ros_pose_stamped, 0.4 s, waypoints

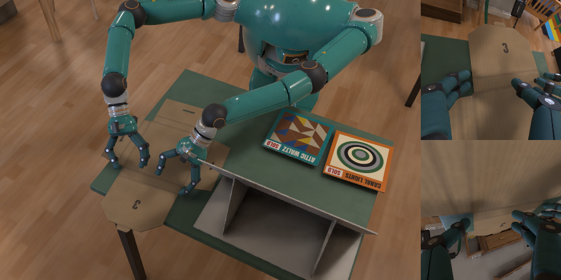R 715 -335 32, 55 35 -76, -18 94 30, 72, tips 0 -45 146, 12 44 147, -12 44 147. L 735 -190 37, 52 -38 -77, -24 -92 30, 72, tips 0 45 146, 12 -44 146, -12 -44 146. Base. Camera 1352 143 1075, -59 -21 -78, -33 95 0
right_pose: {position: {x: 0.7151, y: -0.3355, z: 0.0322}, orientation: {x: -0.043, y: 0.937, z: 0.172, w: 0.300}}
right_gripper: {position: 0.0722}
right_thumb: {thumb_x: 0.0000, thumb_y: -0.0451, thumb_z: 0.1459}
right_index: {index_x: 0.0115, index_y: 0.0442, index_z: 0.1466}
right_middle: {middle_x: -0.0115, middle_y: 0.0442, middle_z: 0.1466}
left_pose: {position: {x: 0.7350, y: -0.1904, z: 0.0373}, orientation: {x: 0.937, y: -0.073, z: 0.290, w: 0.182}}
left_gripper: {position: 0.0719}
left_thumb: {thumb_x: 0.0000, thumb_y: 0.0451, thumb_z: 0.1456}
left_index: {index_x: 0.0115, index_y: -0.0439, index_z: 0.1465}
left_middle: {middle_x: -0.0115, middle_y: -0.0439, middle_z: 0.1465}
base: {forward: 0.0000, left: 0.0000, turn_left: 0.000}

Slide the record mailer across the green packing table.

right_pose: {position: {x: 0.6832, y: -0.3453, z: 0.0287}, orientation: {x: -0.030, y: 0.946, z: 0.173, w: 0.274}}
right_gripper: {position: 0.0729}
right_thumb: {thumb_x: 0.0000, thumb_y: -0.0454, thumb_z: 0.1459}
right_index: {index_x: 0.0115, index_y: 0.0447, index_z: 0.1465}
right_middle: {middle_x: -0.0115, middle_y: 0.0447, middle_z: 0.1465}
left_pose: {position: {x: 0.7063, y: -0.2087, z: 0.0339}, orientation: {x: 0.943, y: -0.076, z: 0.264, w: 0.186}}
left_gripper: {position: 0.0722}
left_thumb: {thumb_x: 0.0000, thumb_y: 0.0452, thumb_z: 0.1449}
left_index: {index_x: 0.0115, index_y: -0.0442, index_z: 0.1465}
left_middle: {middle_x: -0.0115, middle_y: -0.0442, middle_z: 0.1465}
base: {forward: -0.0002, left: -0.0001, turn_left: 0.000}
